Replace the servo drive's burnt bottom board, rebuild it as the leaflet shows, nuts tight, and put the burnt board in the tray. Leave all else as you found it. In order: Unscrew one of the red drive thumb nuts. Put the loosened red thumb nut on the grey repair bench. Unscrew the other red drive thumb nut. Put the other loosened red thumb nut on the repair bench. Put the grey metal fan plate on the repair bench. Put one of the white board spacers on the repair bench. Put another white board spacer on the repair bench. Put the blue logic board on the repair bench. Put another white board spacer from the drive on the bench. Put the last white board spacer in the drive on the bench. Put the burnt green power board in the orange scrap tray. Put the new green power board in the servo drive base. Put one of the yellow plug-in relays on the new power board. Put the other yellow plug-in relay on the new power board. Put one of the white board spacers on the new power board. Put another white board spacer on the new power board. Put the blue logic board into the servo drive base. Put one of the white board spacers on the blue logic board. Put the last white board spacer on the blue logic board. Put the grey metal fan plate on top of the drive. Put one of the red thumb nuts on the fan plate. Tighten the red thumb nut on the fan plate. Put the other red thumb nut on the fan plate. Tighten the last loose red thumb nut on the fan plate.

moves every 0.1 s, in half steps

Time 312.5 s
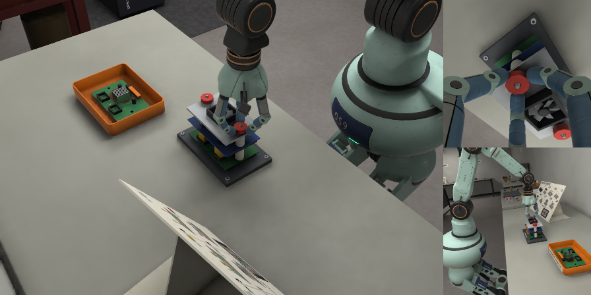C545 R510656421500600500413500549024t500481647i518510647m483510647e565539462

R500500500500504500500t500516492i480489488m519488489
R500500500500520500500
R498498499500538500500i481490489
R498498499500546500500m517489490
R500498500500548500500i480492490m517488490
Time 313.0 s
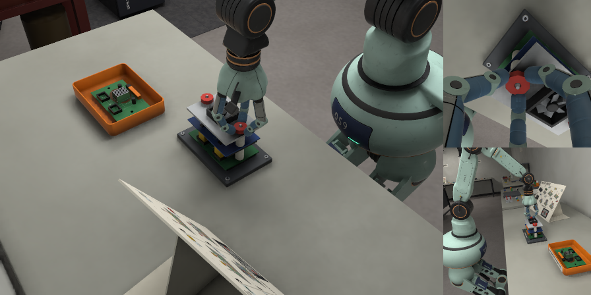C545 R510656421500600501430500572022t500482646i518507646m485511646e565539461

R499498502499548502500
R499500502499548502500i479494490m515486490
R500498500500548500500
R498498499500546500500
R498500499500548500500i478495489m514485490
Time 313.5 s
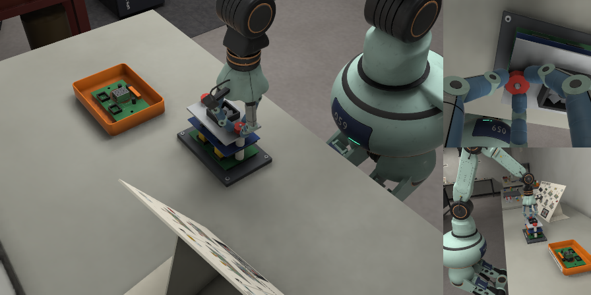C545 R510656421500600500469500595022t500482646i518507646m485512646e565539462

R500498500500544500500
R499498502500528500500i478496490m513484490
hold
hold
R500498500t500511495i483498493m510487493
R500494500t500504498i494499498m504495498
